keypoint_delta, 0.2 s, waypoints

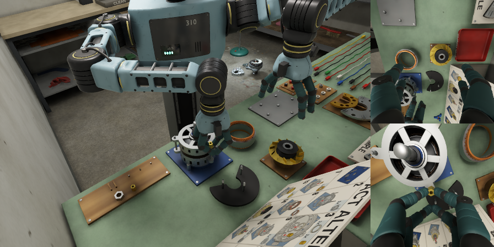R 35 489 462, 0 100 0, 98 0 19, 7, tips 19 -13 129, 19 10 130, -19 5 128, -19 -5 128. L 234 391 525, 0 100 0, 59 0 -81, 110, tips 19 63 131, 19 -63 131, -19 -63 131, -19 63 132. Base. Camera 611, -6 65 76, 100 9 0

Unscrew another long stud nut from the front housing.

R512499510518500487484500512t500534477i500454453m500460459r500539459 L499500499503500497499500506t500501500i500499500m500499500r500501500 B500500500
